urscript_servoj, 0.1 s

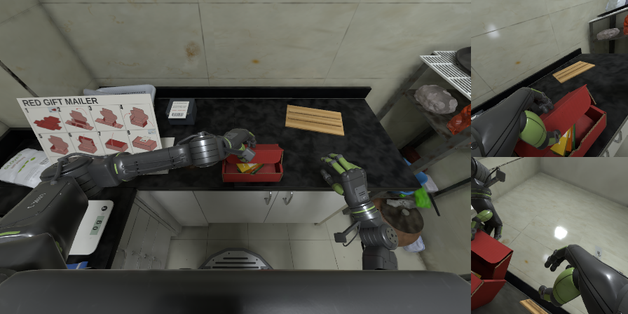R joints -26 7 26 112 129 -43 -106, 391 -284 936, 87 33 -36, 34 14 93, 36, tips 15 21 124, 24 72 125, 6 73 125, -10 40 66, -21 39 59. L joints 56 30 -79 115 21 -59 76, 455 -45 924, 10 -37 -92, -92 31 -22, 41, tips 15 -19 125, 24 -75 125, 6 -75 126, -10 -40 66, -22 -39 60. Torso joints 455. Base. Head 0 55. Camera 92 -1 1413, 57 0 -82, 0 -100 0
servoj([-0.4560, 0.1275, 0.4471, 1.9619, 2.2549, -0.7535, -1.8564]) # right
rq_move(158) # right
set_thumb([0.015, 0.021, 0.124]) # right
set_index([0.024, 0.072, 0.125]) # right
set_middle([0.006, 0.073, 0.125]) # right
set_ring([-0.010, 0.040, 0.066]) # right
set_little([-0.021, 0.039, 0.059]) # right
servoj([0.9786, 0.5189, -1.3775, 2.0007, 0.3659, -1.0255, 1.3275]) # left
rq_move(146) # left
set_thumb([0.015, -0.019, 0.125]) # left
set_index([0.024, -0.075, 0.125]) # left
set_middle([0.006, -0.075, 0.126]) # left
set_ring([-0.010, -0.040, 0.066]) # left
set_little([-0.022, -0.039, 0.060]) # left
set_torso([0.455])
set_base([0.000, 0.000, 0.0000])
set_head([0.0023, 0.9602])

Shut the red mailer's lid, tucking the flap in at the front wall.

servoj([-0.4560, 0.1276, 0.4468, 1.9622, 2.2546, -0.7527, -1.8562]) # right
set_thumb([0.014, 0.021, 0.124]) # right
set_index([0.024, 0.073, 0.125]) # right
servoj([0.8490, 0.5252, -1.4074, 2.0376, 0.0268, -1.0097, 1.3774]) # left
rq_move(186) # left
set_thumb([0.012, -0.022, 0.125]) # left
set_index([0.023, -0.074, 0.125]) # left
set_middle([0.006, -0.074, 0.126]) # left
set_little([-0.021, -0.039, 0.060]) # left
set_base([0.000, 0.000, 0.0001])
